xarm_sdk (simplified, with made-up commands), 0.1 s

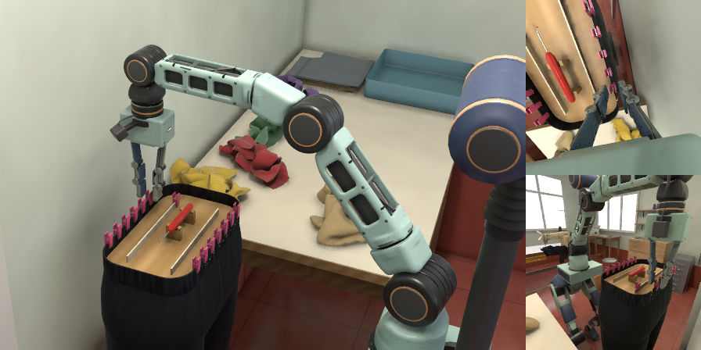R 625 -62 1026, 0 0 -100, 100 3 0, 24. Base. Camera -48 1117 1868, 29 -81 -51, -93 -37 6
arm.set_servo_cartesian([625.4, -62.5, 1025.9, 180.0, 0.1, 91.6])
arm.set_gripper_position(150)
base.move(0.0, 0.0, 0.0)

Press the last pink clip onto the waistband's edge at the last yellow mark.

arm.set_servo_cartesian([616.6, -76.4, 1039.9, 180.0, 0.1, 91.5])
base.move(-0.2, 0.0, 0.0)
